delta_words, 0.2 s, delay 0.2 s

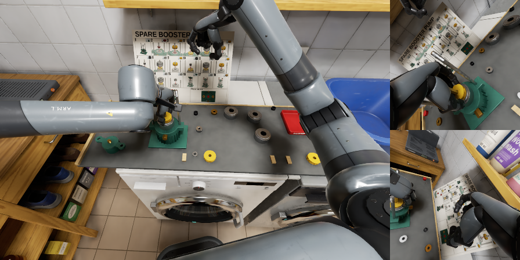R 33 270 515, 0 100 -1, -74 1 67, 20, tips 17 21 108, 26 71 109, 6 44 74, -13 40 66. L -100 410 392, -10 100 2, -22 0 -98, 38, tips 17 -17 124, 26 -71 125, 6 -70 125, -14 -43 56. Base. Head -12 52. Camera 545, 0 78 62, 100 0 0

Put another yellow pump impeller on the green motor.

R close 1t500500500i500500500m500500500r500500499 L right 0 open 7t499505500i501495500m500494500r500500501 B500500500
